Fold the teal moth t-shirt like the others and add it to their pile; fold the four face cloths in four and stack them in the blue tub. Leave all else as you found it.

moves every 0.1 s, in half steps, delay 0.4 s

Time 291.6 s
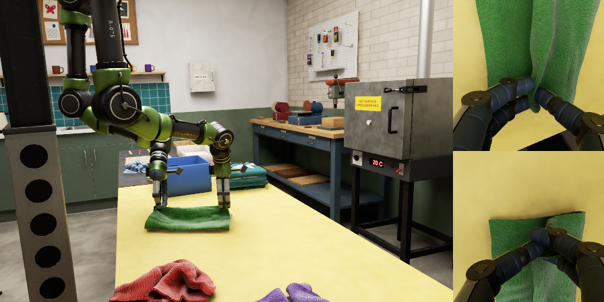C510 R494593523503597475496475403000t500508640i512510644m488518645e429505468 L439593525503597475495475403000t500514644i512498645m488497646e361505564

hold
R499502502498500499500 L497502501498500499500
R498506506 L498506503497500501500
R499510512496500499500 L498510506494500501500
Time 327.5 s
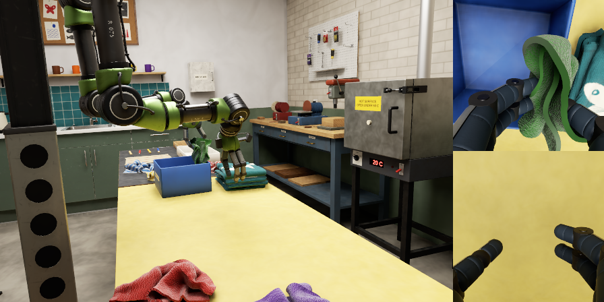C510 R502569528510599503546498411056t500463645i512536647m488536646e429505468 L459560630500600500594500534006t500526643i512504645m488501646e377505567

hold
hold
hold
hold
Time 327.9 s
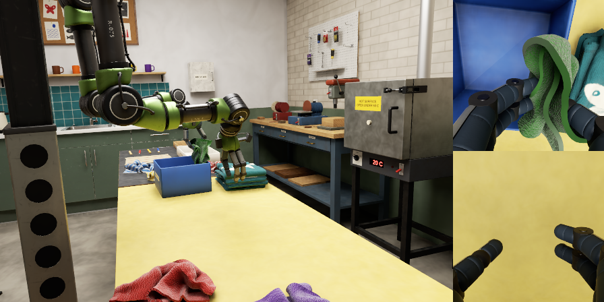C510 R502569528510599503546498411056t500463645i512536647m488536646e429505468 L459560630500600500594500534006t500526643i512504645m488501646e378505567

hold
hold
L493506495
L487512494
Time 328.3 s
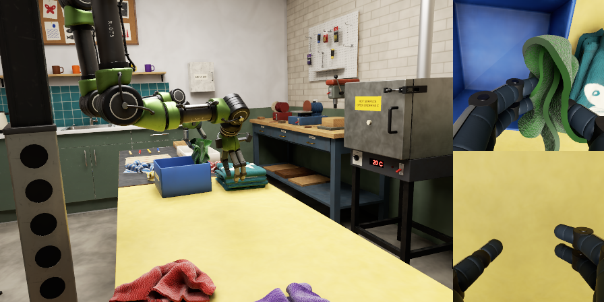C510 R502569528510599503546498411056t500463645i512536647m488536646e429505468 L459560630500600500594500534006t500526643i512504645m488501646e378505567

L480524491500498500500
L475530490
L475538490
L478542493501500498500
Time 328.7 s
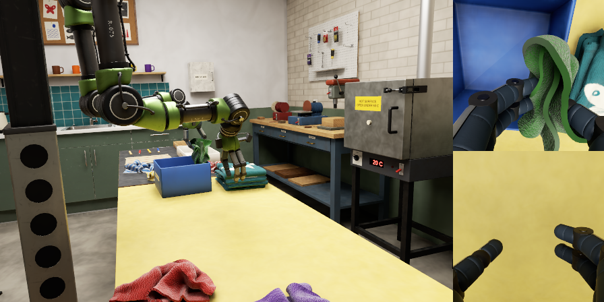C510 R502569528510599503546498411056t500463645i512536647m488536646e429505468 L458560630500600500594500534006t500526643i512504645m488501646e377505566

L486546495
L492548497502500497500
L495548497
L497548498502498497500
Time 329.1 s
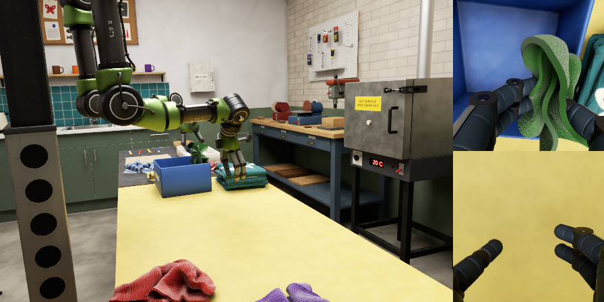C510 R502569528510599503546498411056t500463645i512536647m488536646e429505468 L455565629500600500594500534006t500526643i512504645m488501646e375505564

L495546497
L493546495501498496500
L489546495502500494500
L485546494503500492500
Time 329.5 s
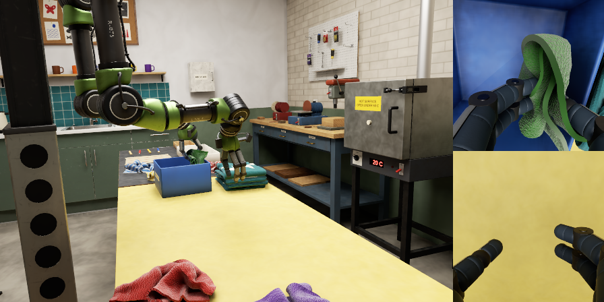C510 R502569528510599503546498411056t500463645i512536647m488536646e429505468 L454573628501600501594498534006t500526643i512504645m488501646e374505563

L478544493504500491500
L477542491503498488500
L474540489503498488500
L472540491503498488500
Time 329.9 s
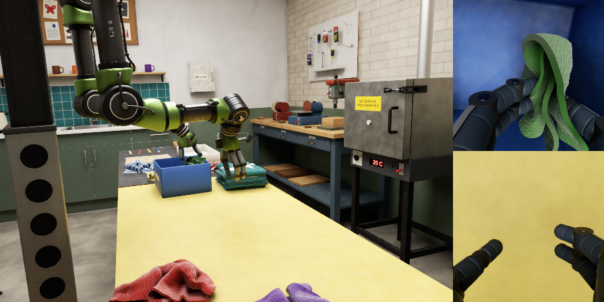C510 R502569528510599503546498411056t500463645i512536647m488536646e429505468 L453582628504600501594496534006t500526643i512504645m488501645e373505563

L471540490505500486500i500515491
L471538490505500486500
L469534488505500486500t500478492
L472528491503498488500
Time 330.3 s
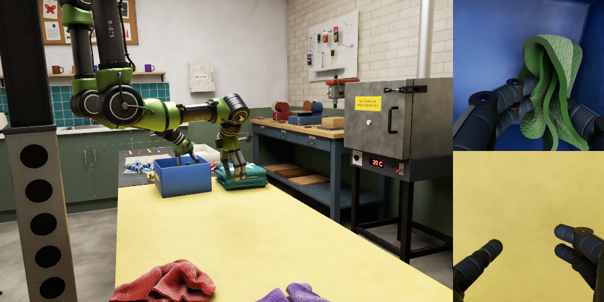C510 R502569528510599503546498411056t500463645i512536647m488536646e429505468 L450589627509600503594490534006t500526643i512504644m488502645e371505561

L477522491504498491500
L481518492
L489512495502500497500
L494506498
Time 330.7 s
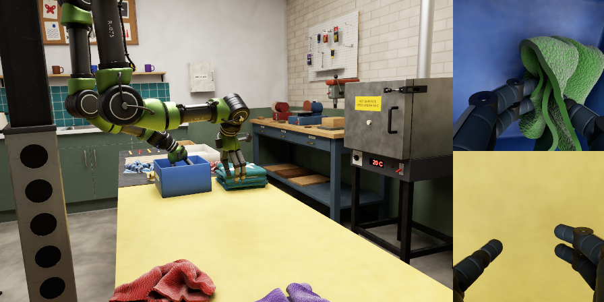C510 R502569528510599503546498411056t500463645i512536647m488536646e430505468 L445596625517598505593482533006t500526644i512504644m488502645e369505558

hold
hold
hold
hold
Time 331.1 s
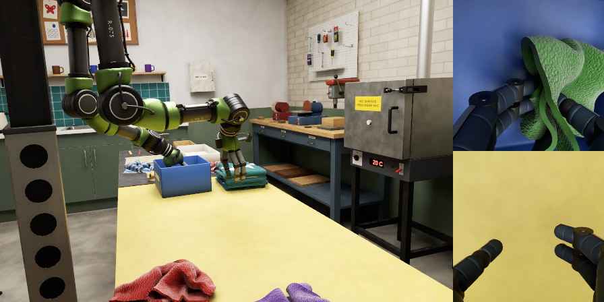C510 R502569528510599503546498411056t500463645i512536647m488536646e430505468 L442599624522597507591477533006t500526643i512504644m488502645e368505556

L496500499499500502500t500481494i500510493m500513492
L494500498498500503500t500492498i500491500m500494499
L492498497t500505501i500471502m500474501
L492498497498500503500t500510502i500467502m500468501
L492496497499500504500t500513502i500469501m500471500
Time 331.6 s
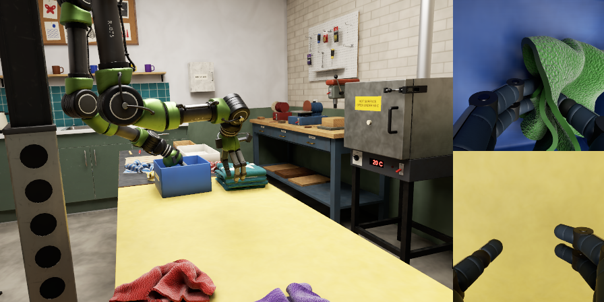C510 R502569528510599503546498411056t500463645i512536647m488536646e430505468 L442599624522597507591477533006t500526644i512504644m488502645e368505555

L492496497499500504500t500512502i500480500m500480500
L493496495499500504500t500508501i500490500m500491500
L493496495498500503500t500505501i500497500m500497500
L492494497498500503500
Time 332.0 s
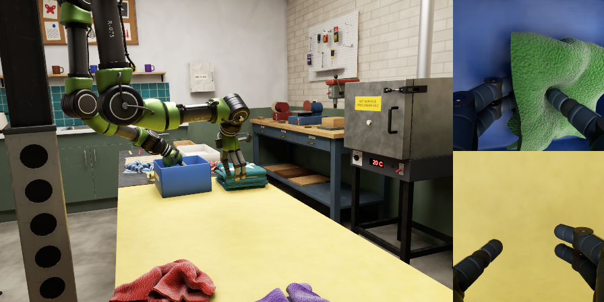C510 R502569528510599503546498411056t500463645i512536647m488536646e430505468 L441598624520598506592479533042t500533645i512474647m488473647e367505555

L492494497t500501500
L491494496499500504500t500499500
L491496496t500497500
L491496496499500504500t500496499
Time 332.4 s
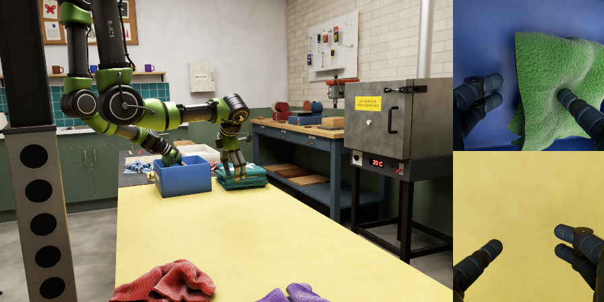C510 R502569528510599503546498411056t500463645i512536647m488536646e430505468 L440598623518598505592481533059t500541646i512465646m488465647e367505554

L492496497t500496499
L492492497498500506500
L491488496497500508500
L486482495497500512500
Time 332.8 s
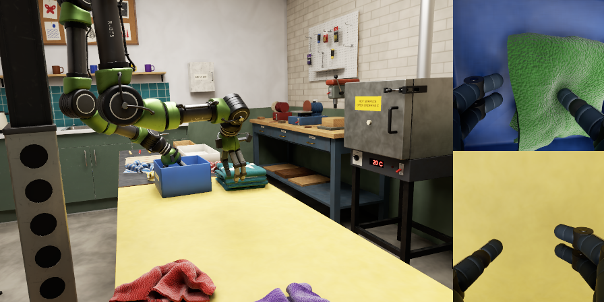C510 R502569528510599503546498411056t500463645i512536647m488536646e430505468 L438597623516599505593483533057t500539646i512465646m488465646e366505554

L485478494494500515500
L486474495495500514500
L491470496497500512500
L494468498
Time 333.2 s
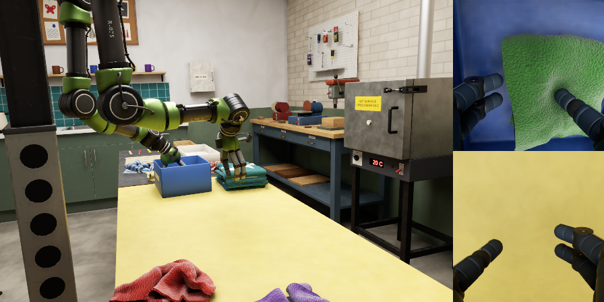C510 R502569528510599503546498411056t500463645i512536647m488536646e430505468 L437596622513599504593487534055t500537645i512465646m488465646e366505553

L496466499499500504500
L498468499498500503500
L498468499499500504500
L500468500
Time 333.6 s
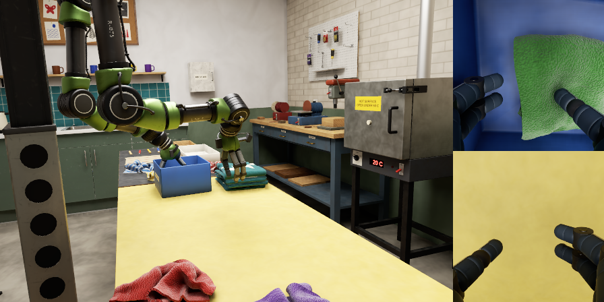C510 R502569528510599503546498411056t500463645i512536647m488536646e430505468 L435591622504600502594495534055t500537645i512465646m488465646e365504553

L498468499499500504500
L500470500
L501472498
L500478500499500502500
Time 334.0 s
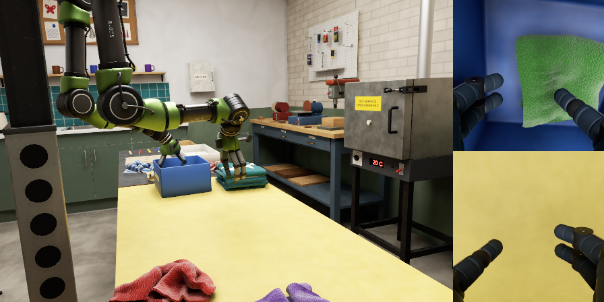C510 R502569528510599503546498411056t500463645i512536647m488536646e430505468 L435586622502600501594497534055t500537645i512465646m488465646e364504552

L498484499
L498490499
hold
hold
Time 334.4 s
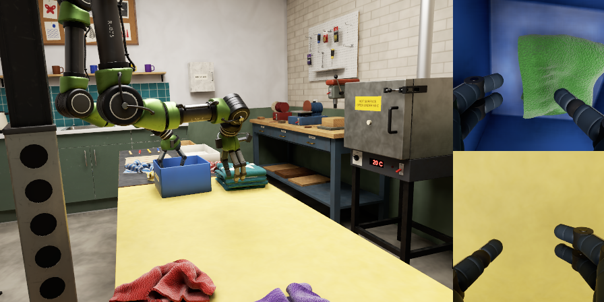C510 R502569528510599503546498411056t500463645i512536647m488536646e430505468 L435581622501600501594499534055t500537645i512465646m488465646e364504552

hold
hold
hold
R498500499501496498500t500503500i500498500m500498500 L501476498501502498500t500498500i500502500m500502500
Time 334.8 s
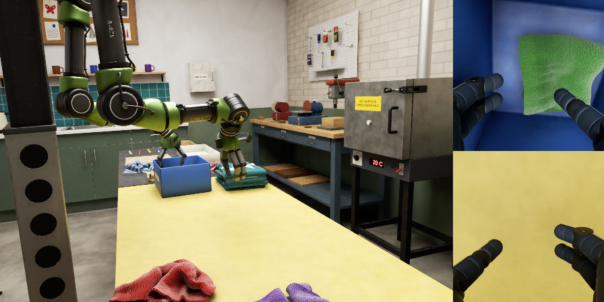C510 R502569528510599503546498411056t500463645i512536647m488536646e430505468 L435580622500600500594500534055t500537645i512465646m488465646e364504552

R498502499501492498500t500510498i500492499m500492499 L503450499501506498500t500491499i500507499m500507499
R497504498499488497500t500504500i500497500m500497500 L505416496501510496500t500497500i500502500m500503500
R497504498499484497500t500512498i500490499m500490499 L507400490501514496500t500489498i500508499m500509499
R497504498498476496500t500497501i500502500m500502500 L512406469501522496500t500503501i500498501m500498501
R499506497496470495500 L517428444502530497500
R499508497496462495500t500493501 L523454417502536497500
R497510498495458494500 L527472397502540497500i500498500m500498500
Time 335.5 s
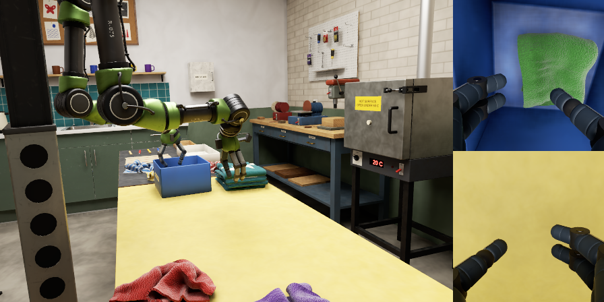C510 R502569528511599503550498413045t500469645i512531646m488531646e430505468 L436571622502600501595498530045t500531645i512469646m488469646e363504550

R497510498495456494500 L529482387502542497500
R497510498495456494500 L530488382502544497500
R497508498496458495500 L529494379502542497500
R497508498496460495500 L528500378502540497500
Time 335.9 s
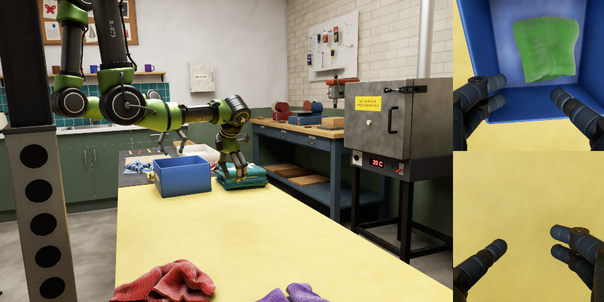C510 R502570527513599504562495422048t500467645i512532646m488532646e431505469 L439560614504600502599496516048t500533646i512468647m488468647e359503548

R497508498496464495500 L528506378501538498500
R498508496496466495500 L526512377501536498500
R497506498496468495500 L528518378501536498500
R497506498498470496500 L526522377503534499500
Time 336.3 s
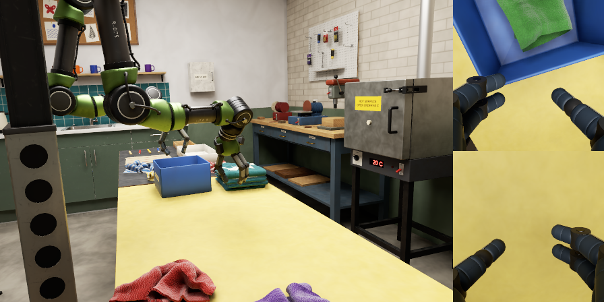C510 R502572527515599504580490441050t500466645i512533646m488533646e434505470 L444557595505600503599495491050t500534646i512467647m488467647e350501548

R498506499498472496500 L526526377503534499500
R499506497498474496500 L526528377503532499500
R499506497498474496500 L525530379503532499500
R498506496498474496500 L526528377501530498500
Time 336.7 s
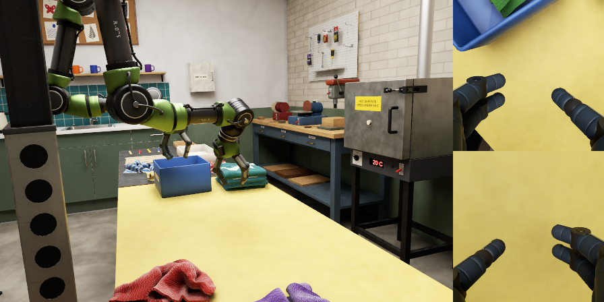C510 R501574527517598506590487459050t500466645i512533646m488533646e435505471 L449559574507600503595495470050t500534646i512467647m488467647e345501556

R497504498497474498500 L526528377501530498500
R497504498497474498500 L526528377502530501500
R497504498497474498500 L525530379502532501500
R497506498498476496500 L525528379503532499500
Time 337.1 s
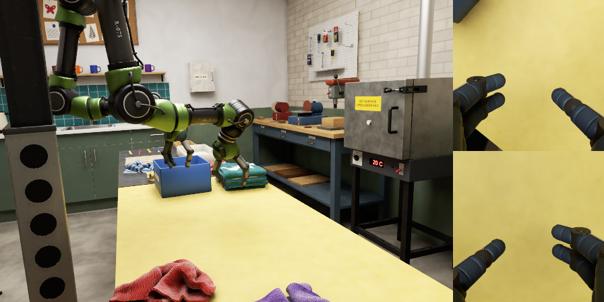C510 R501575527518598507595484474050t500466645i512533646m488533646e436505472 L453564554507600505587496452050t500534646i512467647m488467647e348502565

R498506499498476496500 L525528379503530499500
R498506499498476496500 L524528380503530499500
R498504499498476496500 L523526389502528501500
R497504498499478497500 L519522402500526500500
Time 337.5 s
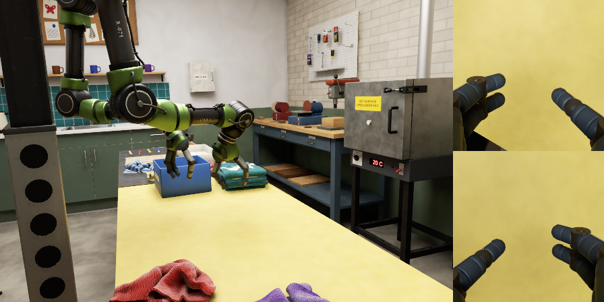C510 R501576527519598508598482489050t500466645i512533646m488533646e437505473 L458569533508600505577497437050t500534646i512467647m488467647e358504568

R498502499499482497500 L515516421500520500500
R498502499498488499500 L511512442500514500500
L505508467500508500500
L500504486
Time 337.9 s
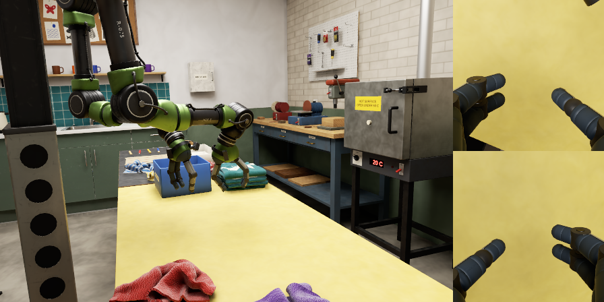C510 R501577526520598510598480505050t500466645i512533646m488533646e437505473 L463574511509599506563499423050t500534646i512467647m488467647e374505563

hold
hold
hold
hold
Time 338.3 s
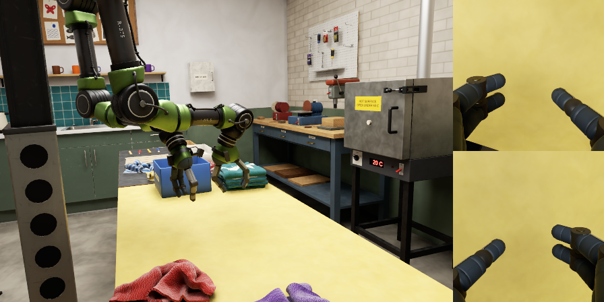C510 R501578526519597511597479512050t500466645i512533646m488533646e438505474 L465576502509599506557500418050t500534646i512467647m488467647e379505560

hold
B500496499
B500488496
B500478493
B500469490
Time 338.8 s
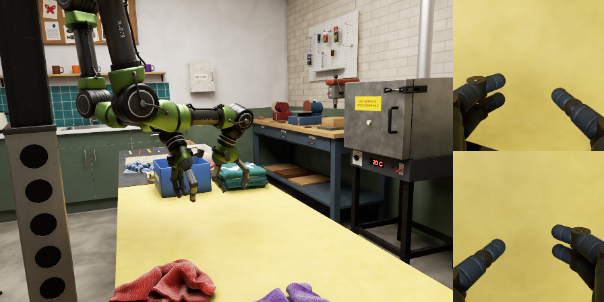C510 R501578526519597511597479512050t500466645i512533646m488533646e438505474 L465576502509599505557499418050t500534646i512467647m488467647e379505560

B500461487
B499454484
B499448483
B499443482
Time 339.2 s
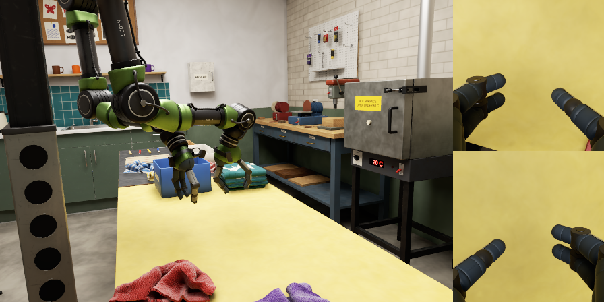C510 R505578518520597510597479510050t500466645i512533646m488533646e441505466 L468576494509599505555499417050t500534646i512467647m488467647e384505553

B499440480
B499438479
B499436478
B499435478
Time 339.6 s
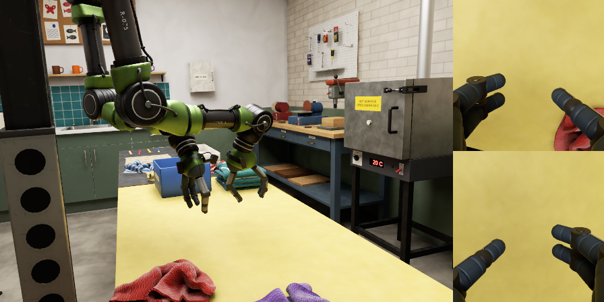C510 R516578492520598510598479505050t500466645i512533646m488533646e449505444 L478576470509599505551499414050t500534646i512467647m488467647e396505534

B499437479
B499440480
B499443481
B500448483
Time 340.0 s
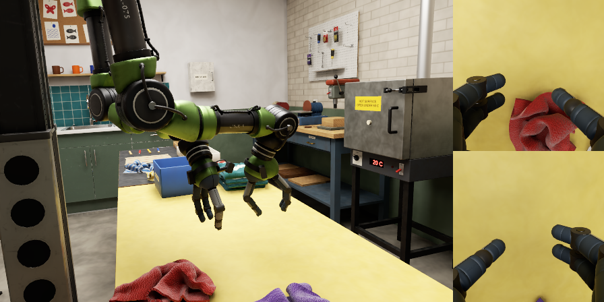C510 R527578464521598508598479500050t500466645i512533646m488533646e456505423 L487576444510599504546499411050t500534646i512467647m488467647e407505515

B500455485
B500462487
B499469490
B500478493
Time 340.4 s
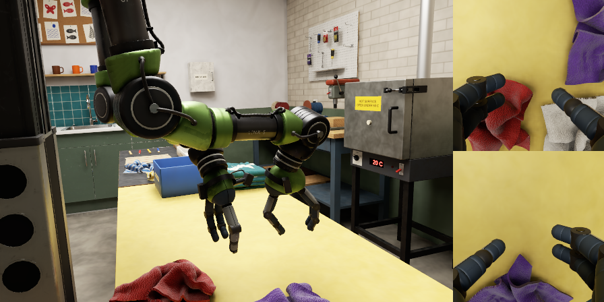C510 R536578433521598507598479494050t500466645i512533646m488533646e463505396 L496576415510599504541500409050t500534646i512467647m488467647e420505491

B500487495
hold
hold
hold
